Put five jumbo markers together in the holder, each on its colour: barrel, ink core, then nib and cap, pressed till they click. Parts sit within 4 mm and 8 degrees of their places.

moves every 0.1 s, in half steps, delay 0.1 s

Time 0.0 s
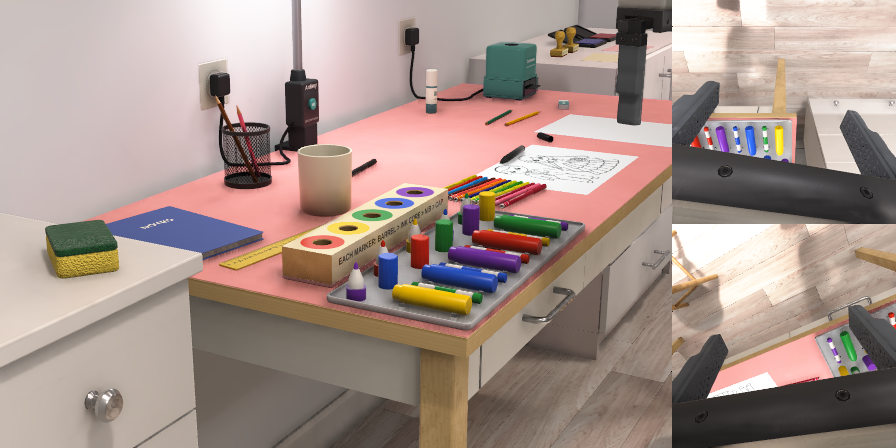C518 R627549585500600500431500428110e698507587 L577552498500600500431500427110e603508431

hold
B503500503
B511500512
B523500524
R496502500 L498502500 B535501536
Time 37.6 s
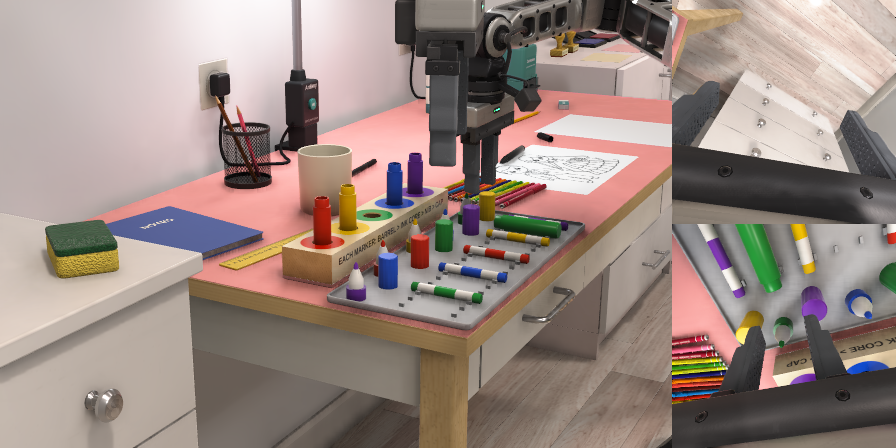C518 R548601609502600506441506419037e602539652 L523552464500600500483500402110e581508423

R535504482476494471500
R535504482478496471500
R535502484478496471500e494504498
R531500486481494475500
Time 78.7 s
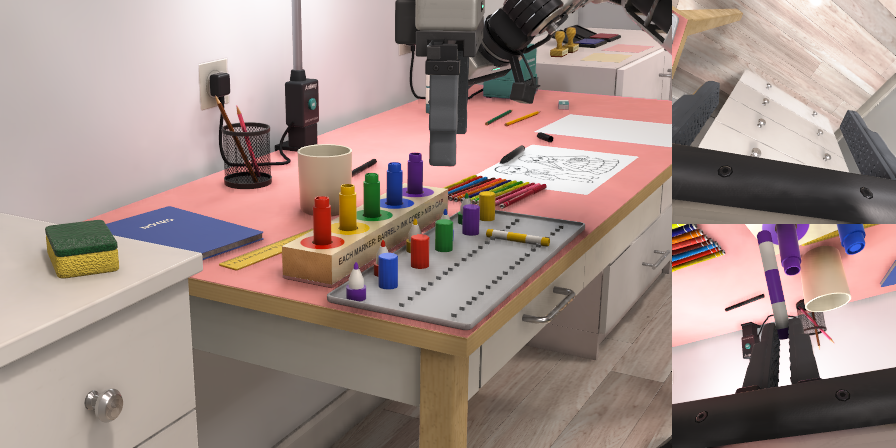C518 R532571620448566554431504428011e604528649 L523552464500600500483500402110e581508423

R470474508524506529500
R474488507519504525500
R480502507515504519500
R490506505509502512500
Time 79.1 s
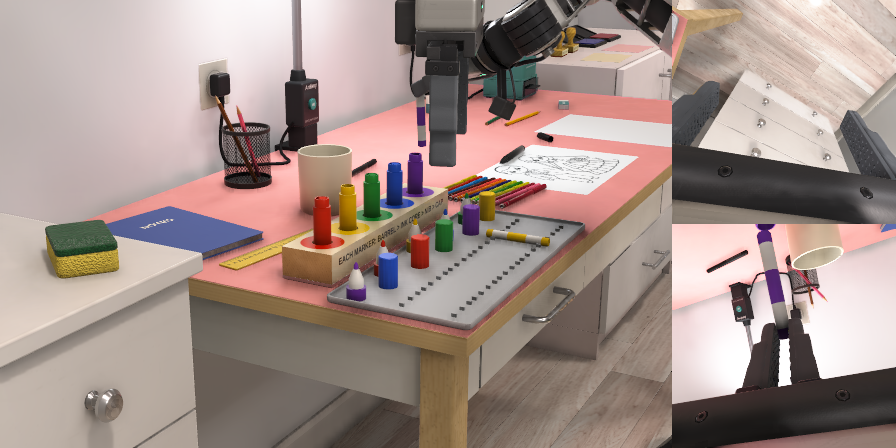C518 R526567621439546564428500431011e598526646 L523552464500600500483500402110e581508423

hold
hold
hold
R500508502
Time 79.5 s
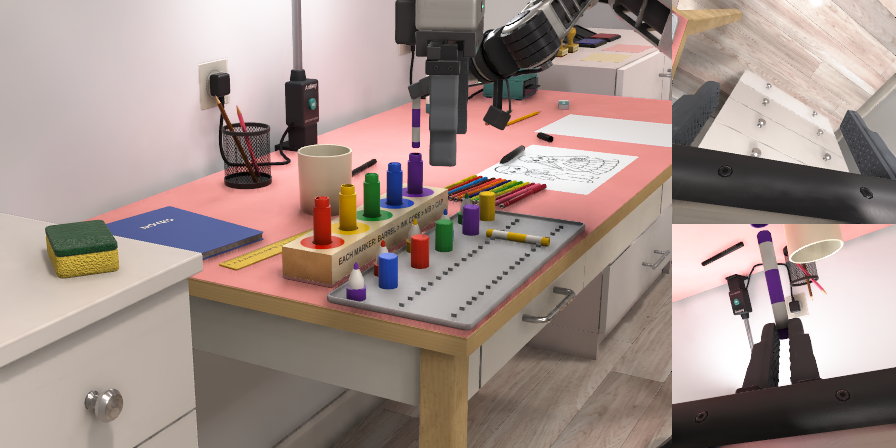C518 R526568622438542566427500431011e596527645 L523552464500600500483500402110e581508423

R498514502
R498518502
R500522500
R500542500
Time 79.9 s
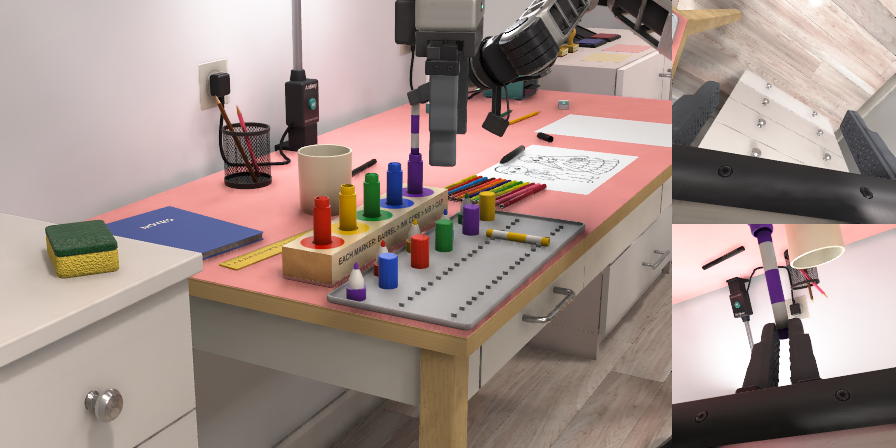C518 R525571622438542566427500431011e596528645 L523552464500600500483500402110e581508423

R500562500
R500572500
R500570500
R500548500
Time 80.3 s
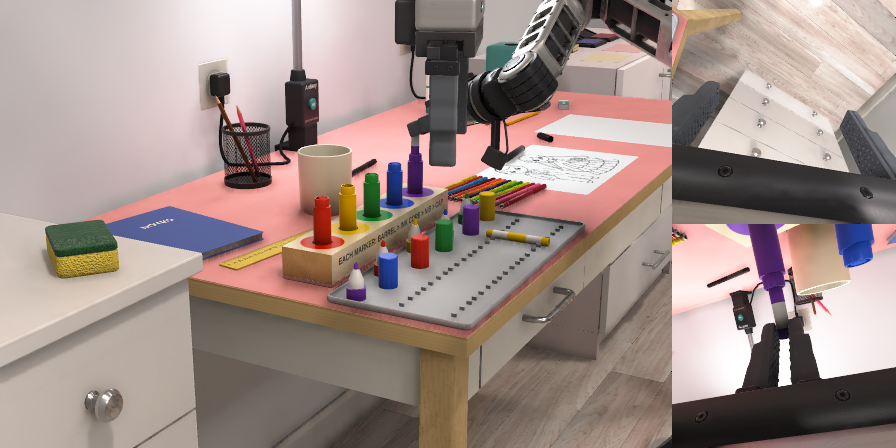C518 R525584622438542566427500431011e592532645 L523552464500600500483500402110e581508423

R500522500500500498516
hold
hold
hold
hold
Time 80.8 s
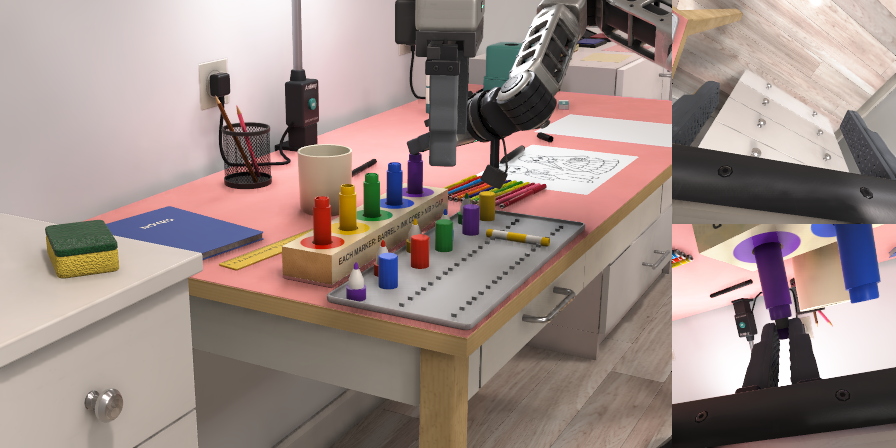C518 R525588622438543566427500431011e589535645 L523552464500600500483500402110e581508423

hold
hold
hold
hold
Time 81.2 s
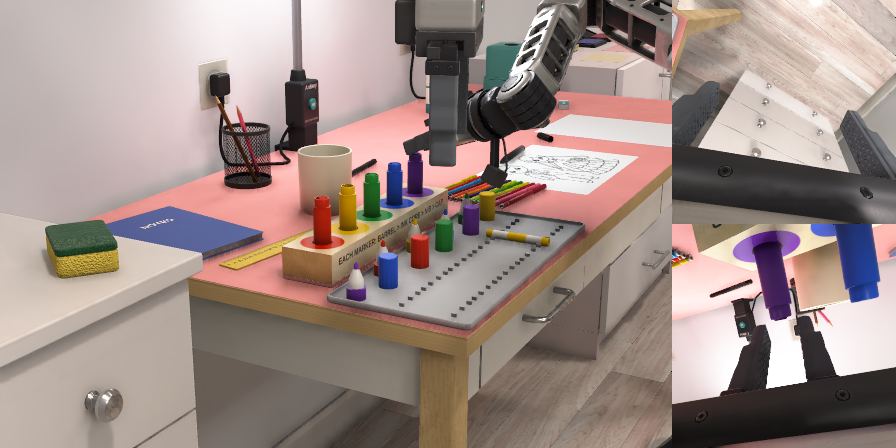C518 R525588622438543566427500431027e589535645 L523552464500600500483500402110e581508423

hold
hold
hold
hold
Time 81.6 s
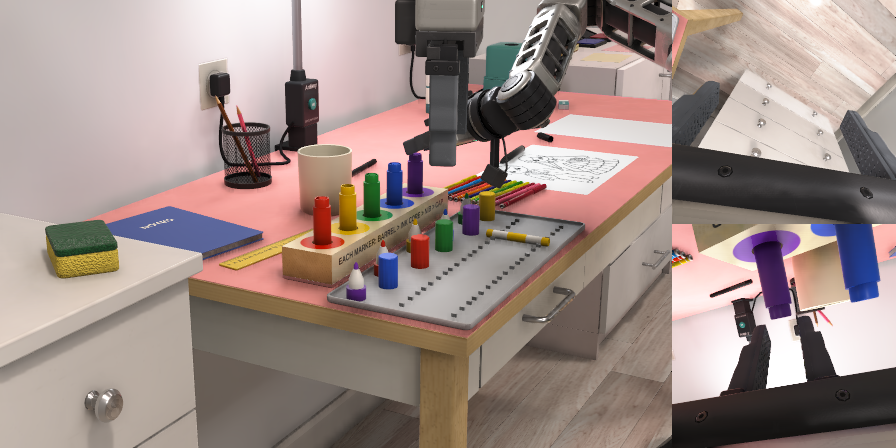C518 R525588622438543566427500431027e589535645 L523552464500600500483500402110e581508423

hold
hold
hold
hold
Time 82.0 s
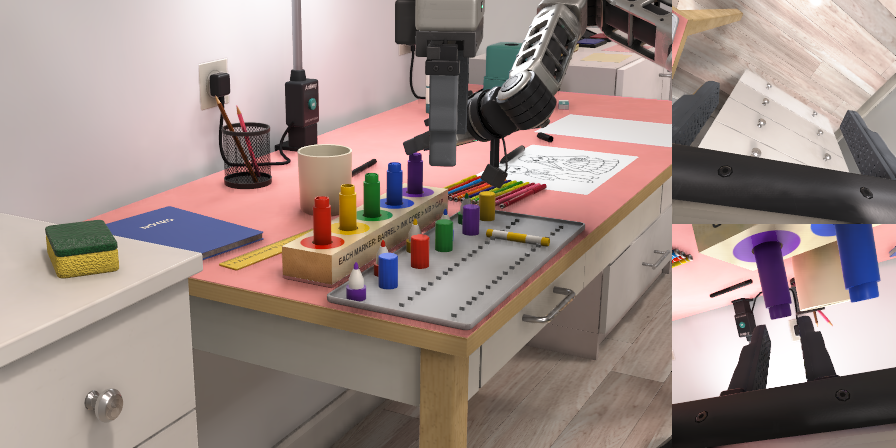C518 R525588622438543566427500431027e589535645 L523552464500600500483500402110e581508423

hold
hold
R506504494496500494500
R511510487489498487500e508490502
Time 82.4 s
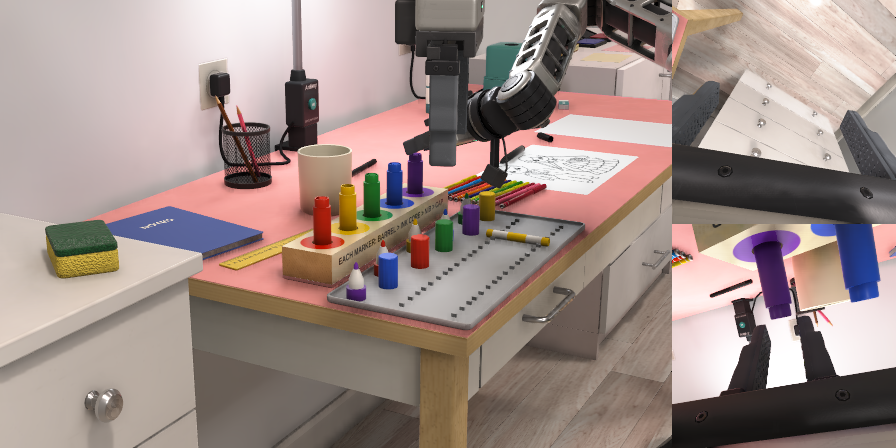C518 R526588622438543566427501431027e589535645 L523552464500600500483500402110e581508423

R517514481483496479500
R521516479479494475500
R523518477478494473500
R525518475478492471500
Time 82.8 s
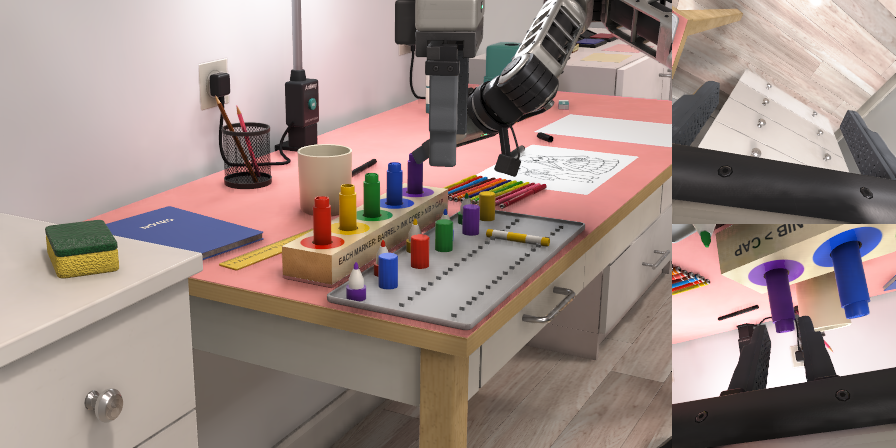C518 R529591618444560557430503429027e592534646 L523552464500600500483500402110e581508423

R525518475476492471500
R525516475476494471500
R525516477478494471500
R525516475478494471500
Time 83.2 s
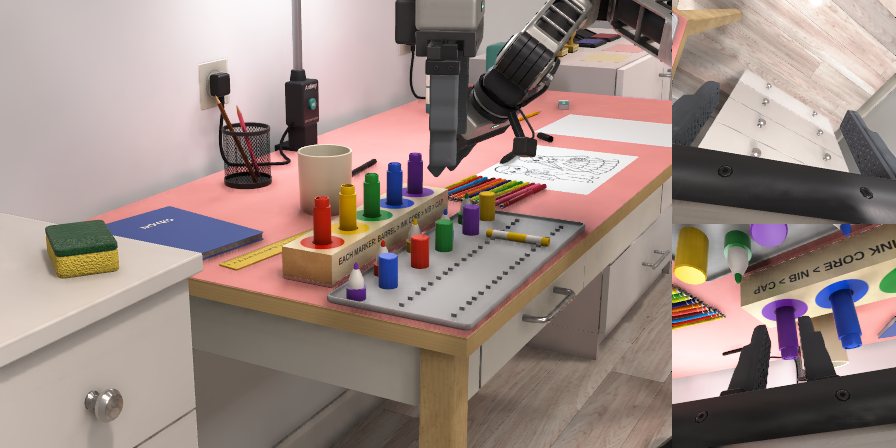C518 R535595613457579543434505425027e596534648 L523552464500600500483500402110e581508423

R527516474476494471500
R527516474476494471500
R527514474478494471500
R525514475478494473500
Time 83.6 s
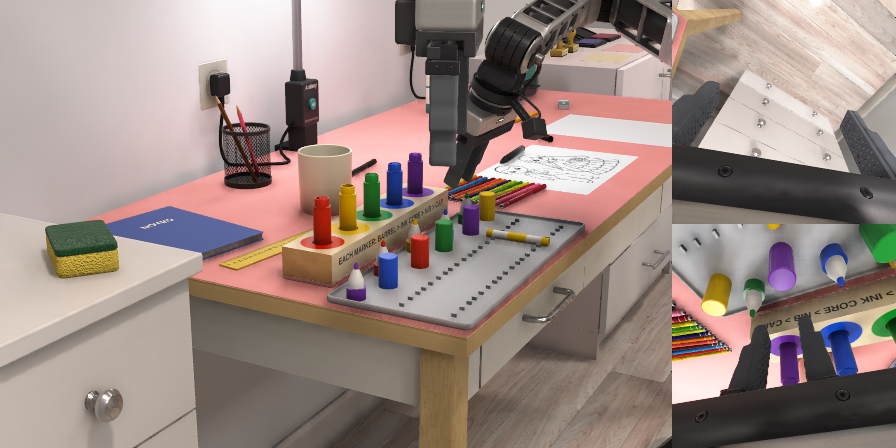C518 R540598607474593527439506421027e598535649 L523552464500600500483500402110e581508423

R525512475476494473500
R527512474476494471500e498504500
R527512474478494471500e496502500
R527510474478494473500e494504498
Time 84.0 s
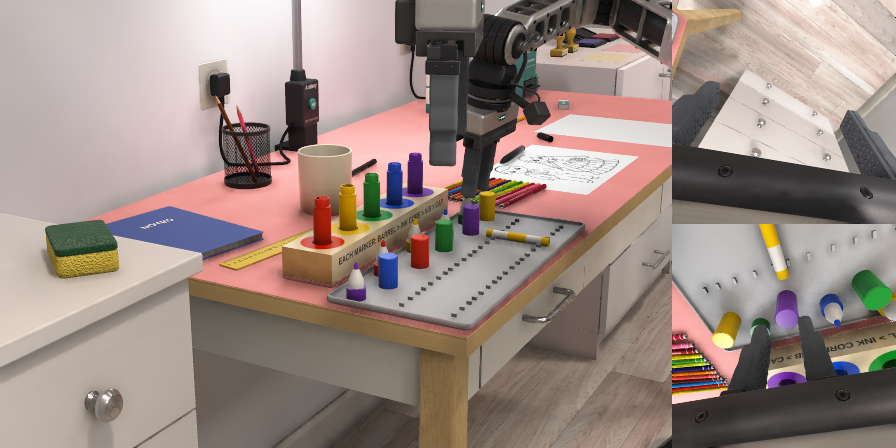C518 R545601603490599512443505418027e598536649 L523552464500600500483500402110e581508423

R523510479481494477500
R517508485485496483500
R510504491493498490500
R504500496498500496500
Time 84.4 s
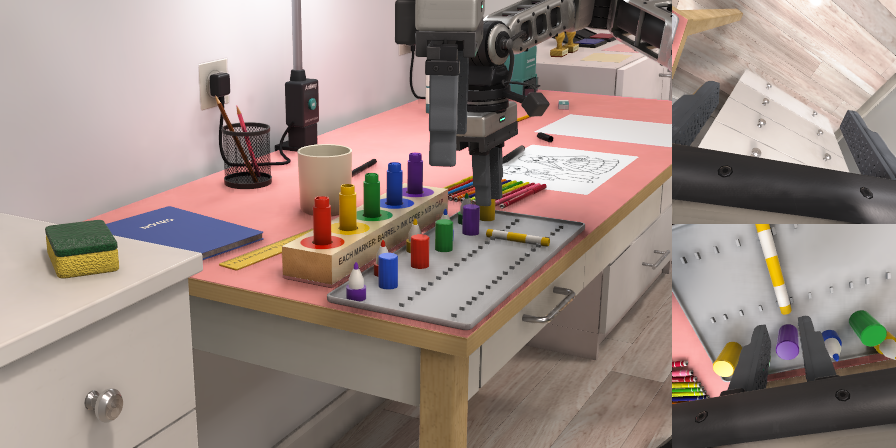C518 R550603598507600499448502415027e597538649 L523552464500600500483500402110e581508423

hold
hold
R502534498491498490500
R506562496485496479500
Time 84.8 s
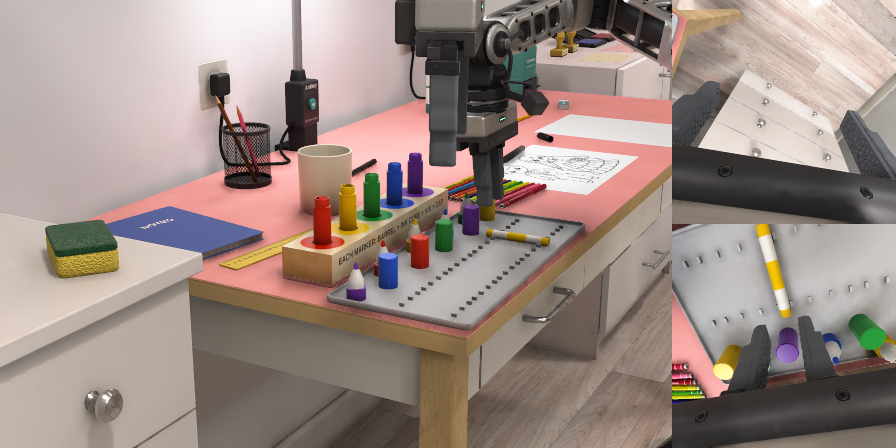C518 R550603597509600497448502415027e596538649 L523552464500600500483500402110e581508423

R506562498485496479500
R504538498489496487500
R504518498494498494500
hold
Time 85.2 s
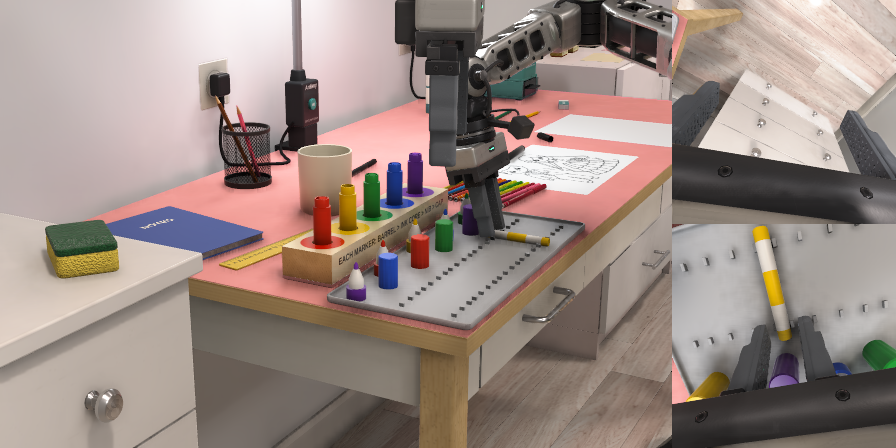C518 R552614597522597488451501413027e593544649 L523552464500600500483500402110e581508423

hold
R500500500500500500481
hold
hold
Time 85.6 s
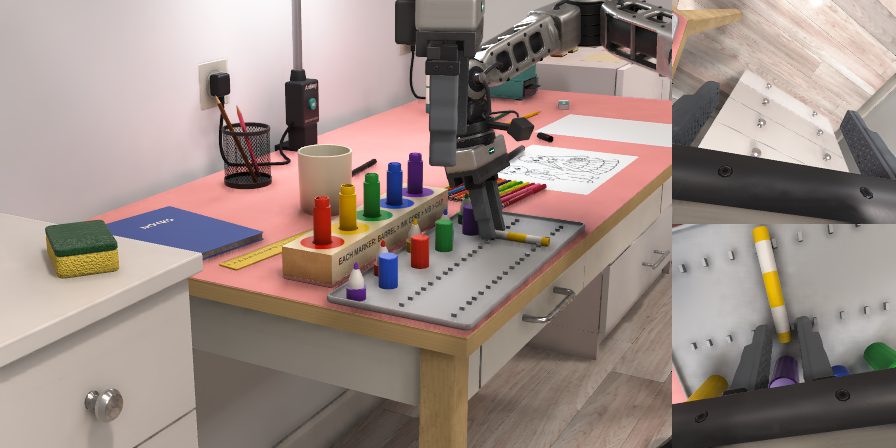C518 R552614597522597487451500413012e593544649 L523552464500600500483500402110e581508423

hold
R500502502
R500502502500500500497
hold
R500502502500500500497
R500502502502500500497
R500502500502500500497
R500502500500500500497
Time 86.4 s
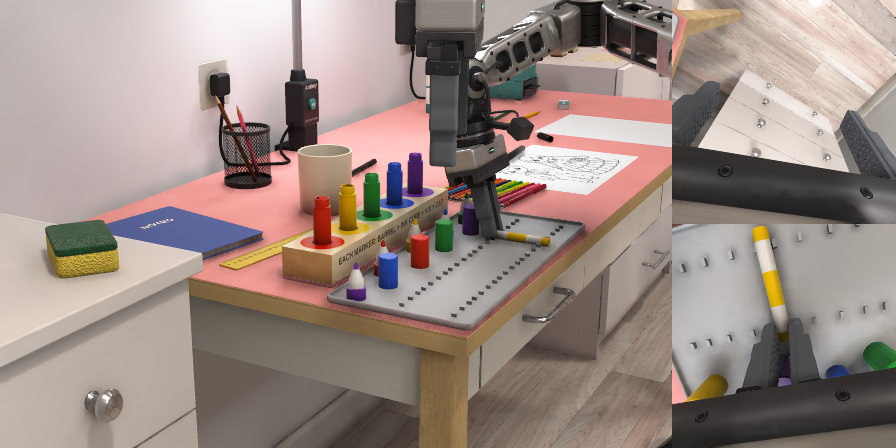C518 R552614597523597487451500413011e593544649 L523552464500600500483500402110e581508423

R500500502500500502497
R498486502504500508497
R494470502511500515500
R490452503515500525497e518472503
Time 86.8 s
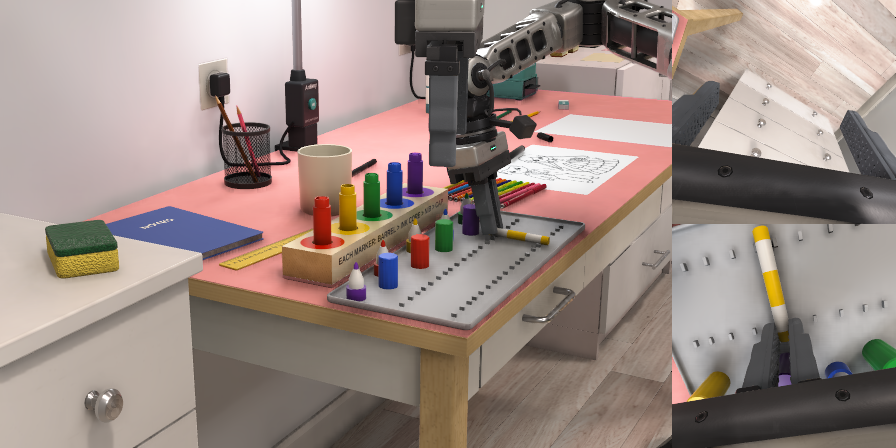C518 R552613597520597488450500413010e594544649 L523552464500600500483500402110e581508423

R486444501518500531497e520464501
R480444497518500533497
R472448494518500533497
R461454488520500533497
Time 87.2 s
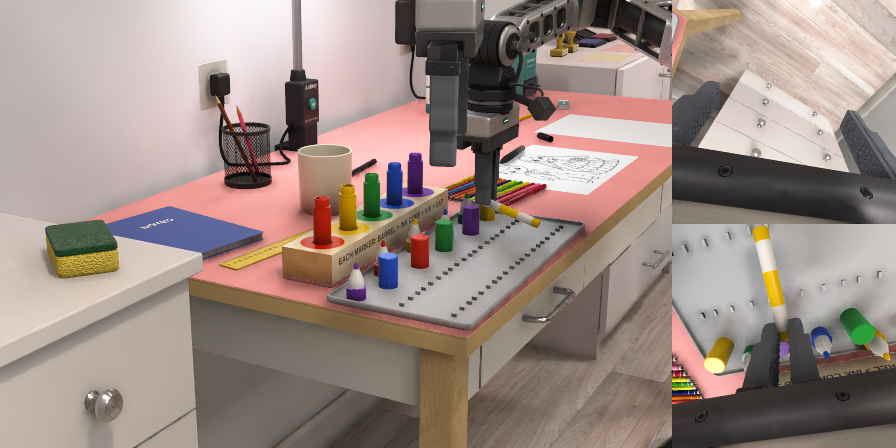C518 R548601597496600502450500413010e597537649 L523552464500600500483500402110e581508423

R455460484520500531497
R451464481518500531497
R447464479518500533497
R447464479520500533497
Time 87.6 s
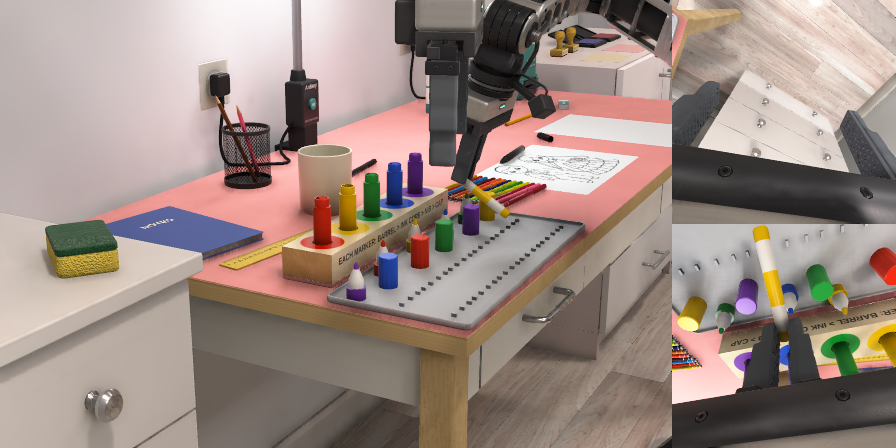C518 R538593593473595516450500413010e593531645 L523552464500600500483500402110e581508423

R447464479520500533497
R447462479518498533497e470468462
R447462479518498533497
R447462479518500533497
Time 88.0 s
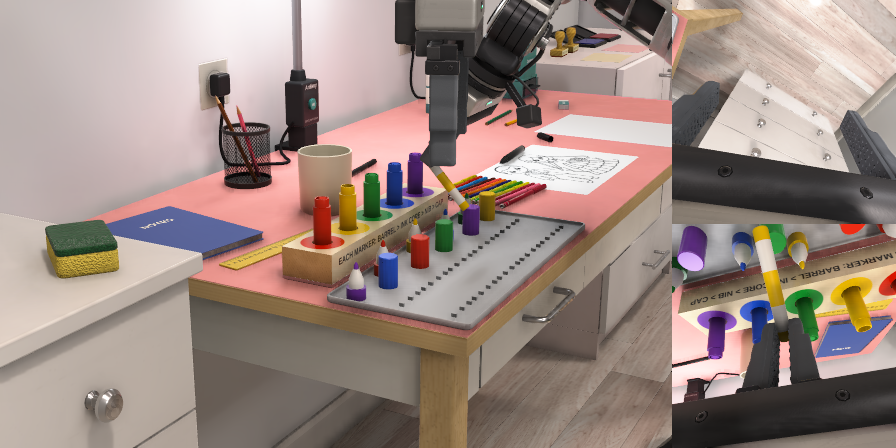C518 R527585589451583528451500413010e586525638 L523552464500600500483500402110e581508423

R449462477520500533497
R449462477520500533497
R449462477518500533497
R449460479518500533497
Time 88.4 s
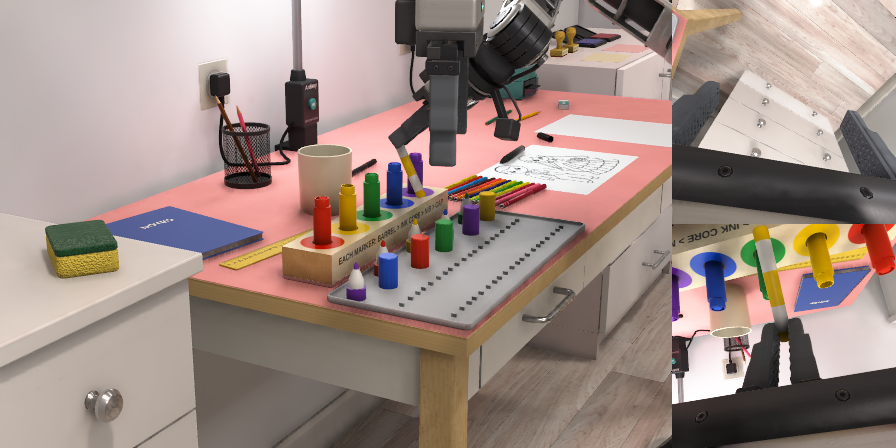C518 R517577584435566537451501413010e579520628 L523552464500600500483500402110e581508423

R451460479520500533497
R453464479520500533497
R455472482518500533497
R463486490516498527497
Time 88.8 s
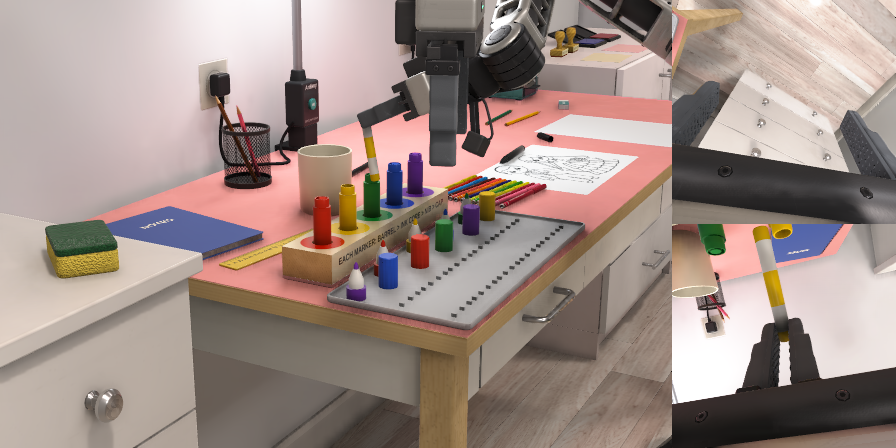C518 R505568579420540546450500413010e572518617 L523552464500600500483500402110e581508423

R474500497513498521497
R486504501507500512497
R496502502502500504497
R500500502500500502497
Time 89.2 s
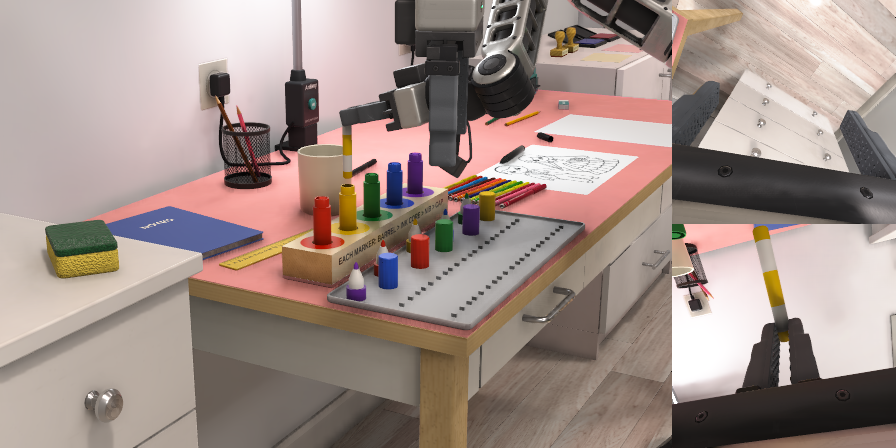C518 R500568578416526548451500413010e568519612 L523552464500600500483500402110e581508423

hold
R502502500500500500497
R502500498500500498497
R500500500500500498497
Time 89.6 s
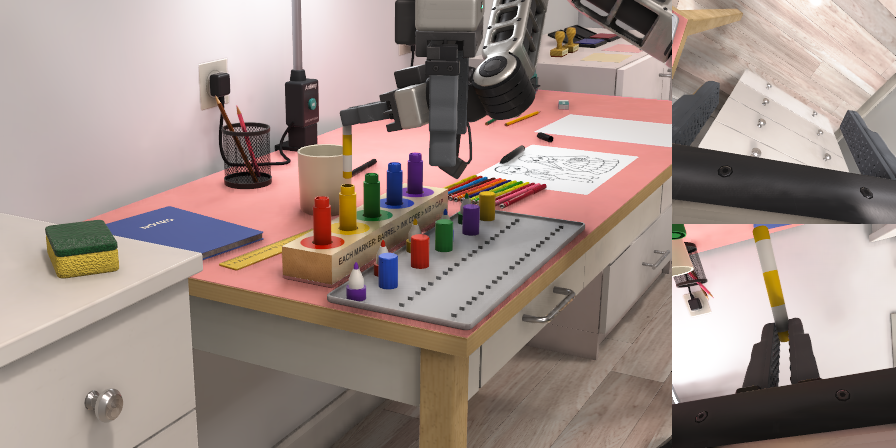C518 R501568578416525548451500413010e568519612 L523552464500600500483500402110e581508423

R498500500500500500497
R500500500500500500497
R500502500500500500497
R500508500500500500497
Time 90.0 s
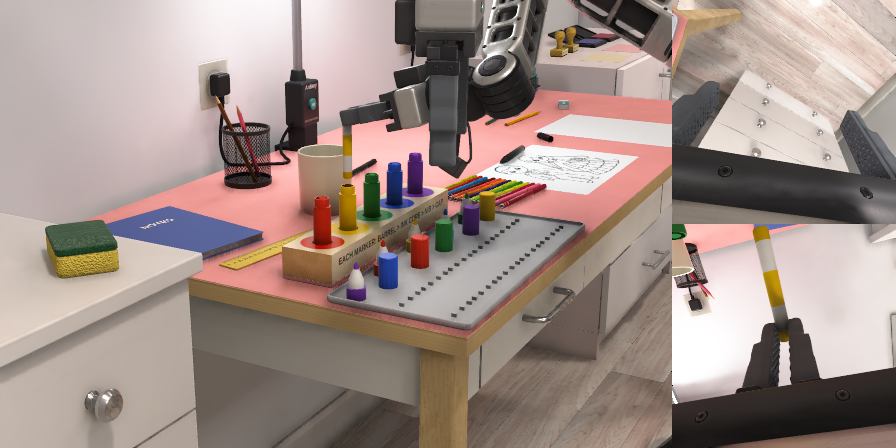C518 R500568578416526548451500413010e568519612 L523552464500600500483500402110e581508423

R500518502498500502497
R500520502498500502497
R500522500500500500497
R500538500500500500497
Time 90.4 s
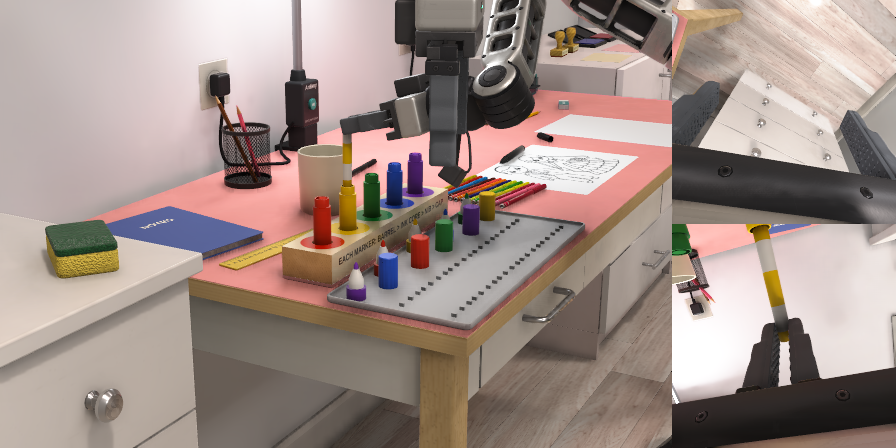C518 R500571579416525547451499413010e567521612 L523552464500600500483500402110e581508423

R500560500500500500497
R500572500500500500497
R500568500500500500497
R502544500500500500497
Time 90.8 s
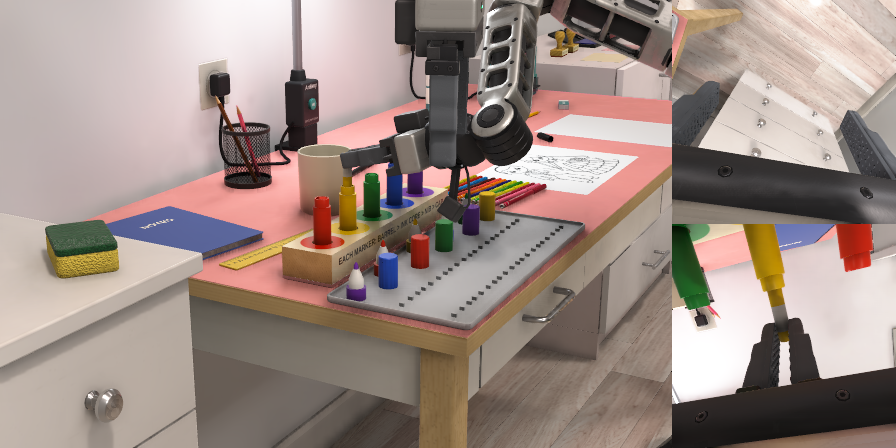C518 R500582579416525547451499413010e563527610 L523552464500600500483500402110e581508423

R500520500500500500516
hold
hold
hold
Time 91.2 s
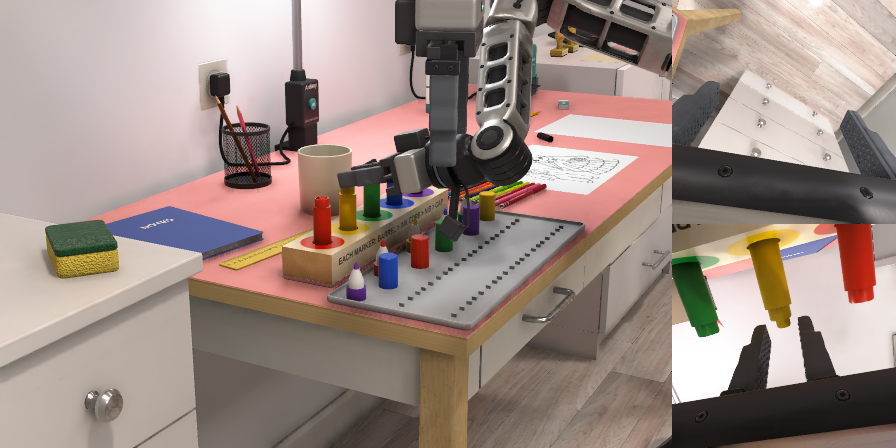C518 R500588579416525548451499413026e561531608 L523552464500600500483500402110e581508423

hold
hold
hold
R508498496496500492500
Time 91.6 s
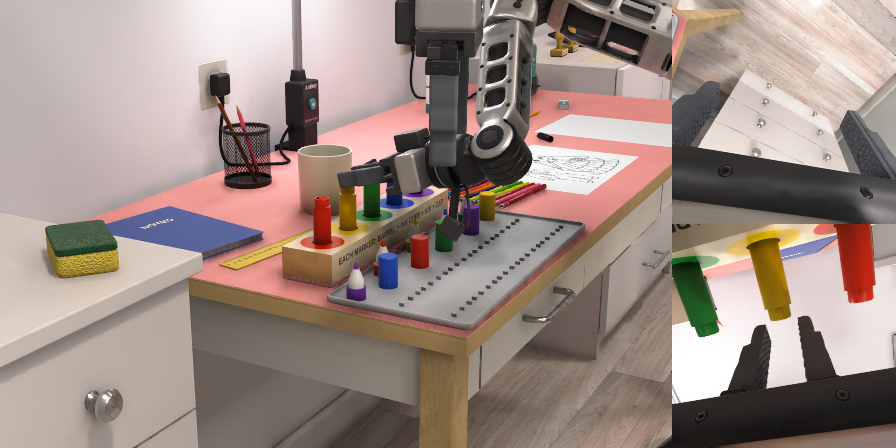C518 R500588579416525547451499413026e561531608 L523552464500600500483500402110e581508423

R514498493491500482500
R520498491487500475500
R524500491482500471500
R526504493482500467500
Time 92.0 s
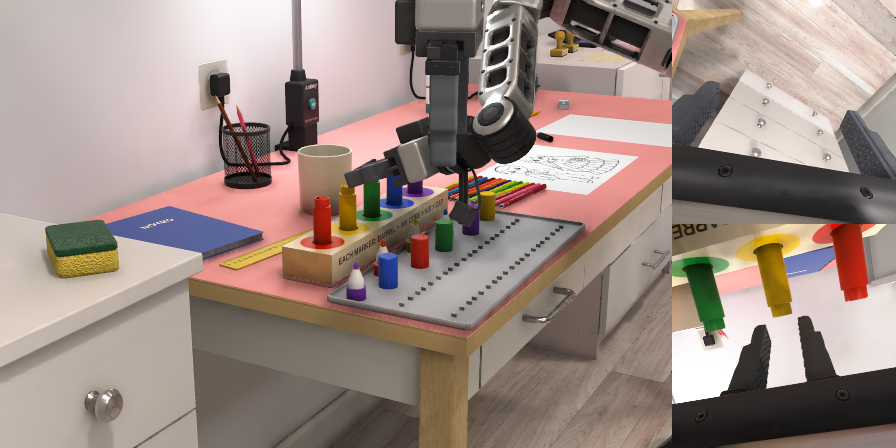C518 R503588577419537546451500413026e563528611 L523552464500600500483500402110e581508423

R526510499482500467500
R524516505482500467500
R523520509482500467500
R523520511480500467500
